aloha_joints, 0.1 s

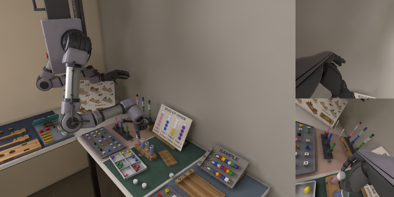R joints -23 16 117 44 -71 -55, 302 -244 856, 1 0 -100, 53 85 0, 13, tips 9 27 123, 22 64 125, 5 45 64, -12 42 57, -28 39 52. L joints -37 6 140 77 -29 -4, 344 107 1104, 40 -89 -22, -88 -30 -37, 96, tips 15 12 123, 26 -105 124, 5 -106 125, -16 -106 121, -40 -102 103. Torso joints 585. Base. Camera -98 -1221 1560, 39 82 -41, 90 -44 -3
[-0.651, 0.103, 2.439, 1.349, -0.501, -0.071, 1.00, 0.015, 0.012, 0.123, 0.026, -0.105, 0.124, 0.005, -0.106, 0.125, -0.016, -0.106, 0.121, -0.040, -0.102, 0.103, -0.394, 0.280, 2.046, 0.773, -1.231, -0.961, 0.13, 0.009, 0.027, 0.123, 0.022, 0.064, 0.125, 0.005, 0.045, 0.064, -0.012, 0.042, 0.057, -0.028, 0.039, 0.052, 0.585, 0.000, 0.000, 0.000]

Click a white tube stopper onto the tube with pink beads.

[-0.651, 0.103, 2.439, 1.349, -0.501, -0.071, 1.00, 0.015, 0.012, 0.123, 0.026, -0.105, 0.124, 0.005, -0.106, 0.125, -0.016, -0.106, 0.121, -0.040, -0.102, 0.103, -0.394, 0.280, 2.046, 0.773, -1.231, -0.961, 0.20, 0.014, 0.024, 0.124, 0.022, 0.069, 0.125, 0.005, 0.045, 0.070, -0.012, 0.040, 0.064, -0.027, 0.037, 0.057, 0.585, 0.000, 0.000, 0.000]
